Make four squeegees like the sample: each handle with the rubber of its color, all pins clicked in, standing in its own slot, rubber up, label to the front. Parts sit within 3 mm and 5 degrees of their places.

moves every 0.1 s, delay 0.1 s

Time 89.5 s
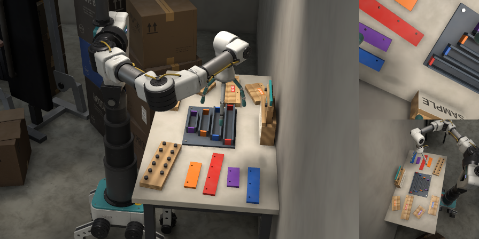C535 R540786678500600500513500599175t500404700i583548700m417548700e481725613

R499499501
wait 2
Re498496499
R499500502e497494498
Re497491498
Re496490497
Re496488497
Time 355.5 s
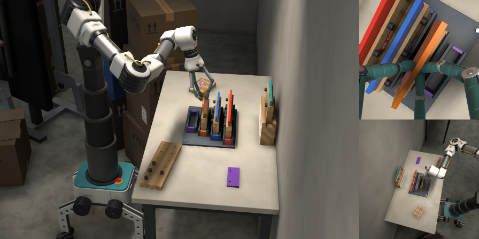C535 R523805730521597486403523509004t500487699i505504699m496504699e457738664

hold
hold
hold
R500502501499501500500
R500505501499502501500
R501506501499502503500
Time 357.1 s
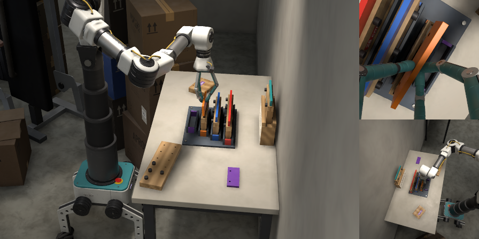C535 R523808730501599486401502513004t500487699i505504699m496504699e463737670

hold
R500499502500500501500
hold
hold
hold
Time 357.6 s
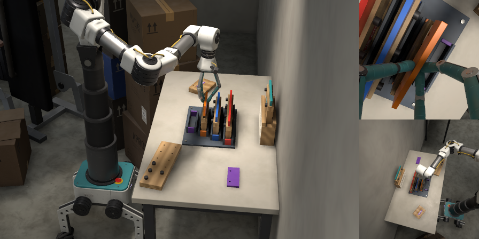C535 R525808730495599487401497514004t500487699i505504699m496504699e465736673

R499501502
R499503503
R499503505
R500502506
R500502504502500500500
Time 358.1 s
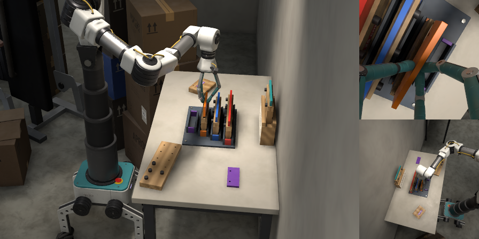C535 R525809731495599487401497514004t500487699i505504699m496504699e466737673

R499502501505500499500
R499503498508500499500
R498504497509500499500
R499504496509500499500
R498504495508500499500
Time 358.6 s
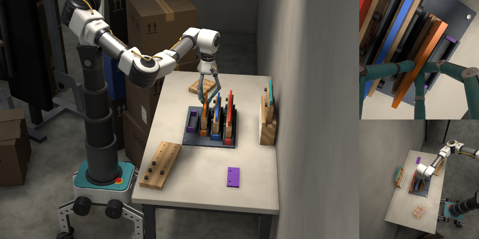C535 R525811731496600494401497513004t500487699i505504699m496504699e463738671

R499502495
R498501496
R499501498500500500500
R499501501498500500500
R499501503
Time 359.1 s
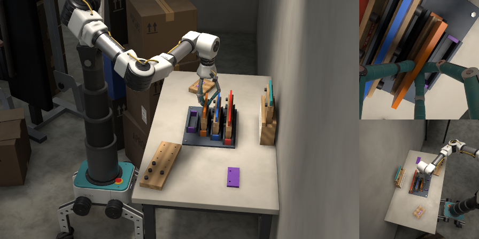C535 R525812730497600501401497513004t500487699i505504699m496504699e459739667

R499501505
R499502504
R499502503
R499503502
R499503501
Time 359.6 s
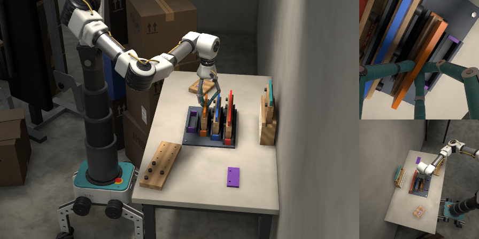C535 R525813730497600499401497513004t500487699i505504699m496504699e460739668

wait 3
Rt500505499i494496498m506496498
R499498501t500499500i500500501m501500500
Ri501500500m499500500
R499497501t500499500i501501500m499501500
R499495501t500499499i502501499m498501499
